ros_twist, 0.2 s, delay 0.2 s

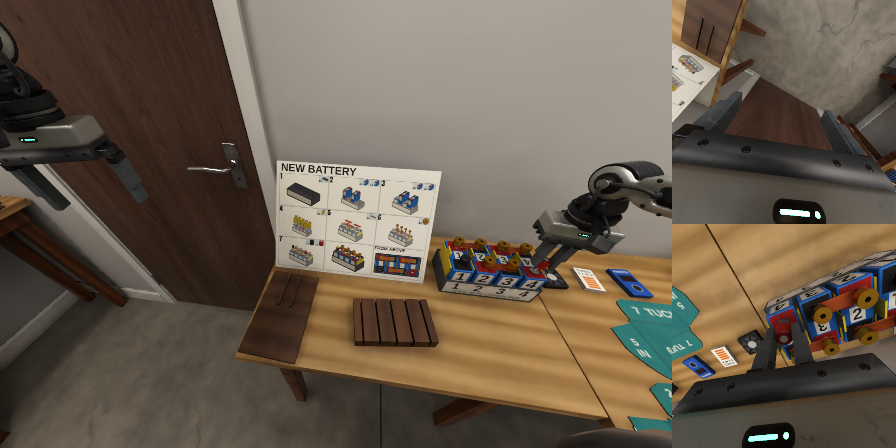R 354 -534 136, 0 0 -100, 47 88 0, 21. L 490 320 322, 0 0 -100, 0 100 0, 110. Base. Camera 122 -14 540, 73 -13 -67, -17 -98 0

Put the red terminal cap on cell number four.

right_twist: {linear: {x: -0.001, y: 0.000, z: -0.044}, angular: {x: 0.00, y: 0.00, z: 0.00}}
right_gripper: {position: 0.009}
left_twist: {linear: {x: 0.000, y: 0.000, z: 0.000}, angular: {x: 0.00, y: 0.00, z: 0.00}}
left_gripper: {position: 0.110}
cmd_vel: {linear: {x: 0.000, y: 0.000}, angular: {z: 0.00}}
